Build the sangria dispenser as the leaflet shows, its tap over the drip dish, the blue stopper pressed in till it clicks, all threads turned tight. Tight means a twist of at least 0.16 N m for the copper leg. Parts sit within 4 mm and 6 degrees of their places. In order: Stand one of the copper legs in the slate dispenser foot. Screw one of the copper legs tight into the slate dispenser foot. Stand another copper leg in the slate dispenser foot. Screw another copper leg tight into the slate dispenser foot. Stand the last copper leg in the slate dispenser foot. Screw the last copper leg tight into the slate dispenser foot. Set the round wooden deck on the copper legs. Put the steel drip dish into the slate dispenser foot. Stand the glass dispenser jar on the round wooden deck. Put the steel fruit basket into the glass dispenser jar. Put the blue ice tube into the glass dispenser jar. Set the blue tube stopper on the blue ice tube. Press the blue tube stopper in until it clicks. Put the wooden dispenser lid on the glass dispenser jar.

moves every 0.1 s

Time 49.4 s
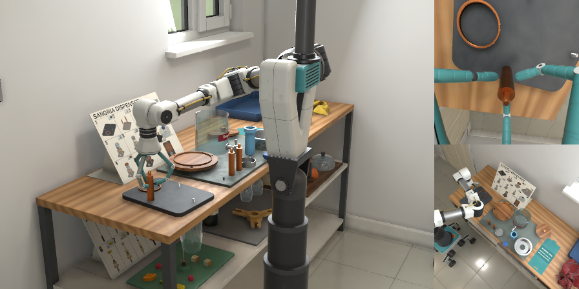C519 R442703705500600500571500429034t500477667i520511667m480512667e521616750

R500498499500437500500
R501499498500448500500
R500498499500467500500
R501499499500483500500
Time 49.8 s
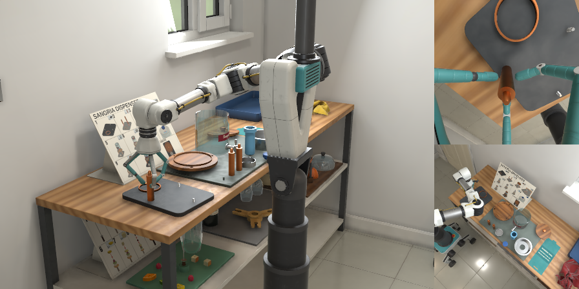C519 R442703705500600500599500485034t500477667i520511667m480512667e520613751

hold
hold
hold
hold
Rt500505500i496498500m505497500
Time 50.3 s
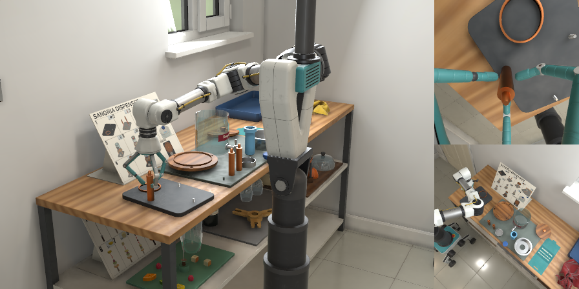C519 R442703705500600500599500490034t500477667i520511667m480512667e520613751

Rt500506500i495498500
Rt500504498i495497498m505497498
Rt500501500i499500500m501499500
Rt500499501i497498501
Rm500500501
Rt500502499i499499499m503499499
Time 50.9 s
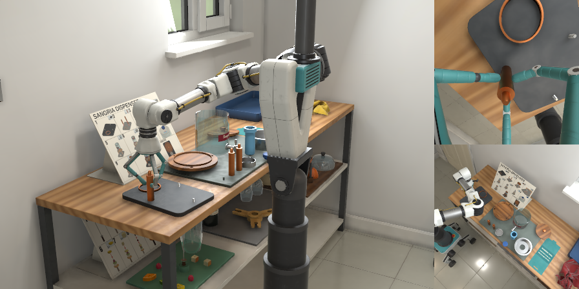C519 R442703705500600500599500490023t500481667i514508667m484509668e520613751

Rt500507496i494497496m508495496
Rt500508496i492496495m510494495
Rt500508496i490494495m511494494
R500498498500512500500t500509495i489493494m513493493
R500498498500534500500t500510494i488493493m514492492e501503500
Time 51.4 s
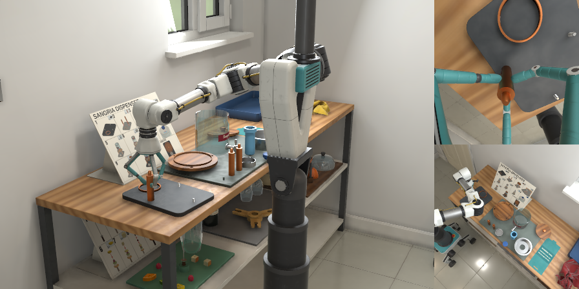C519 R442703705500600500599500483019t500484666i514507666m486509667e520613751

R500498498500554500500
R500498499501566500500m512491492
R500498499501570500500i486494492m513491491
R500498499500571500500t500512493i484493491m515489490
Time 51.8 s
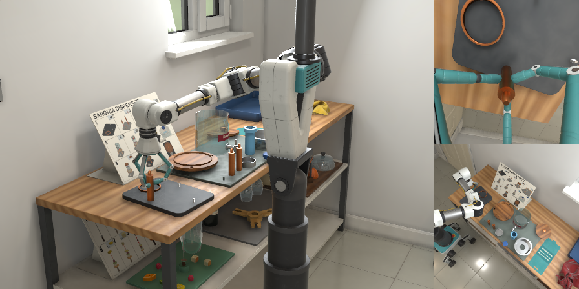C519 R442703704500600500562500422019t500484665i514507666m486509667e521616750

R500498499500572500500t500514492i482492489m517488488
R500498499500572500500i481491489m518488488e505513497
R500498499500572500500
R500498499500572500500i481491488
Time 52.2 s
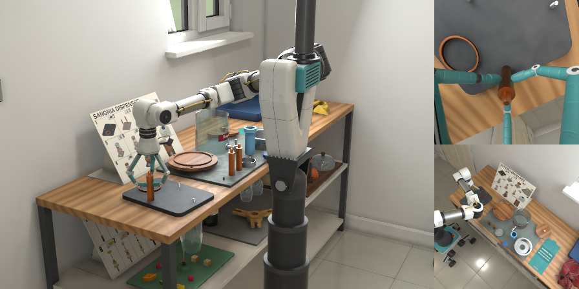C519 R442703704500600500486500401019t500485665i514507666m487510667e522621749

R500498500501572500500
R500498500501572500500
R500498500501572500500
R500498500500571500500e504515494
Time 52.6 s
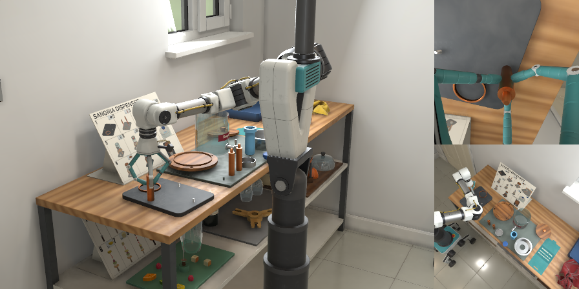C519 R442703704500600500418500443019t500485665i514507666m487510666e524627747

R500498500500571500500i480492488m517487487
R501498500500572500500
R501498500500572500500
R501498500500572500500
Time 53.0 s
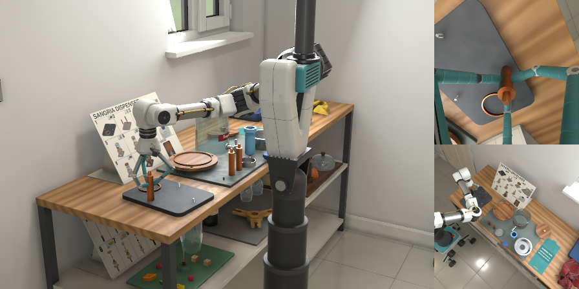C519 R442703704500600500402500521019t500484665i514507666m487510666e525633744

R501498500500572500500e504518490
R501498499500572500500
R501498499500572500500i479493488m517487487
R501498499500571500500
